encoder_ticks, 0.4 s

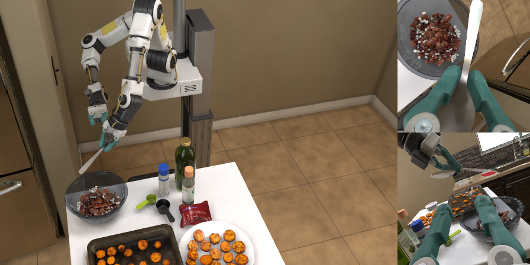R joints 11 115 73 96 79 26 -11, 344 298 232, 10 97 21, 99 -8 -9, 27. L joints 51 15 -9 125 -115 -28 -71, 338 491 273, 55 15 -82, 62 -74 27, 7. Torso joints 864. Camera 370 1631 1346, -23 -70 -67, -96 28 3
2178,3359,2880,3142,2948,2339,1919,27,2623,2220,1948,3475,744,1732,1245,7,864

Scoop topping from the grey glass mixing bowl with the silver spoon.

1928,3367,2963,2906,2953,2373,1987,24,2566,2224,1887,3472,754,1712,1767,0,864
